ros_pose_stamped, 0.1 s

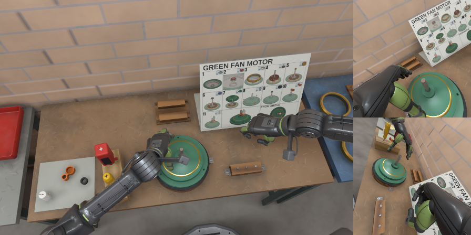R 446 -133 965, -1 -1 -100, 58 81 -1, 10, tips 17 29 106, 18 65 108, 6 43 74, -10 40 66, -21 39 60. L 456 153 928, 0 -26 -97, -99 11 -3, 96, tips 15 12 123, 21 -104 125, 4 -105 125, -12 -106 122, -28 -101 104. Base. Camera 139 171 1799, 45 -6 -89, -13 -99 0
right_pose: {position: {x: 0.4463, y: -0.1333, z: 0.9651}, orientation: {x: -0.304, y: -0.953, z: 0.005, w: 0.003}}
right_gripper: {position: 0.0099}
right_thumb: {thumb_x: 0.0171, thumb_y: 0.0292, thumb_z: 0.1063}
right_index: {index_x: 0.0178, index_y: 0.0650, index_z: 0.1077}
right_middle: {middle_x: 0.0063, middle_y: 0.0433, middle_z: 0.0742}
right_ring: {ring_x: -0.0099, ring_y: 0.0400, ring_z: 0.0663}
right_little: {little_x: -0.0209, little_y: 0.0393, little_z: 0.0596}
left_pose: {position: {x: 0.4558, y: 0.1532, z: 0.9278}, orientation: {x: 0.661, y: -0.739, z: 0.098, w: 0.086}}
left_gripper: {position: 0.0960}
left_thumb: {thumb_x: 0.0149, thumb_y: 0.0123, thumb_z: 0.1229}
left_index: {index_x: 0.0209, index_y: -0.1043, index_z: 0.1247}
left_middle: {middle_x: 0.0040, middle_y: -0.1048, middle_z: 0.1252}
left_ring: {ring_x: -0.0125, ring_y: -0.1056, ring_z: 0.1218}
left_little: {little_x: -0.0279, little_y: -0.1010, little_z: 0.1040}
base: {forward: 0.0000, left: 0.0000, turn_left: 0.000}

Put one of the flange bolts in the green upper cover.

right_pose: {position: {x: 0.4448, y: -0.1321, z: 0.9641}, orientation: {x: -0.313, y: -0.950, z: 0.005, w: 0.003}}
right_gripper: {position: 0.0101}
right_thumb: {thumb_x: 0.0172, thumb_y: 0.0291, thumb_z: 0.1064}
right_index: {index_x: 0.0177, index_y: 0.0651, index_z: 0.1078}
right_middle: {middle_x: 0.0062, middle_y: 0.0433, middle_z: 0.0743}
right_ring: {ring_x: -0.0100, ring_y: 0.0400, ring_z: 0.0655}
right_little: {little_x: -0.0209, little_y: 0.0387, little_z: 0.0591}
left_pose: {position: {x: 0.4556, y: 0.1531, z: 0.9327}, orientation: {x: 0.652, y: -0.748, z: 0.093, w: 0.086}}
left_gripper: {position: 0.0810}
left_thumb: {thumb_x: 0.0149, thumb_y: -0.0037, thumb_z: 0.1249}
left_index: {index_x: 0.0209, index_y: -0.0923, index_z: 0.1257}
left_middle: {middle_x: 0.0040, middle_y: -0.0928, middle_z: 0.1252}
left_ring: {ring_x: -0.0125, ring_y: -0.0936, ring_z: 0.1218}
left_little: {little_x: -0.0279, little_y: -0.0960, little_z: 0.1070}
